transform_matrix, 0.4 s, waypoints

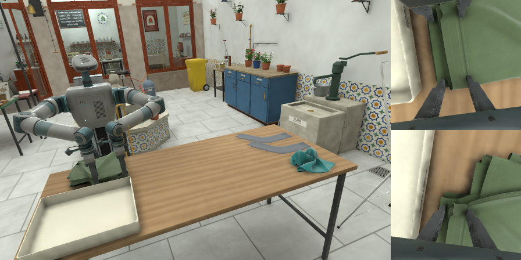R 669 -27 53, -9 -1 -100, -99 -5 9, 50. L 664 122 53, -9 0 -100, -100 -4 9, 50. Base. Camera 1851 146 728, -87 31 -39, 36 93 -7
right matrix: 0.049 -0.995 -0.090 0.669 -0.999 -0.049 -0.005 -0.027 0.001 0.090 -0.996 0.053; gripper: 0.050
left matrix: 0.044 -0.995 -0.086 0.664 -0.999 -0.044 -0.003 0.122 -0.001 0.086 -0.996 0.053; gripper: 0.050
base: 0.000 0.000 0.000

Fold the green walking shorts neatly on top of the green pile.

right matrix: 0.049 -0.995 -0.088 0.670 -0.999 -0.049 -0.005 -0.026 0.000 0.088 -0.996 0.046
left matrix: 0.043 -0.995 -0.085 0.664 -0.999 -0.043 -0.002 0.123 -0.001 0.085 -0.996 0.047
